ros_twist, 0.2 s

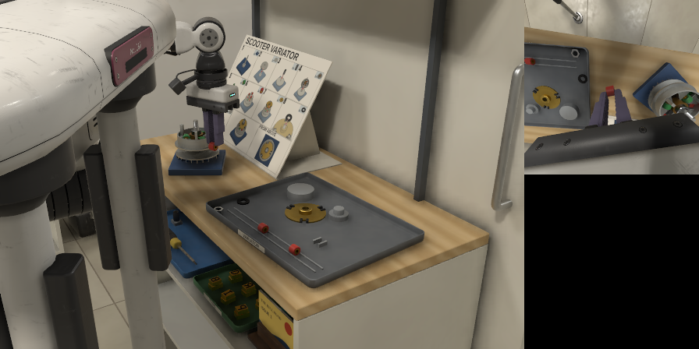R 626 -182 128, -1 -1 -100, 55 84 -1, 13. Base. Camera -541 -380 558, 91 8 -40, 8 -100 -1

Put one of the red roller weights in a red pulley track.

twist: {linear: {x: 0.189, y: 0.116, z: 0.070}, angular: {x: 0.02, y: -0.03, z: 0.35}}
gripper: {position: 0.007}
cmd_vel: {linear: {x: 0.000, y: 0.000}, angular: {z: 0.00}}
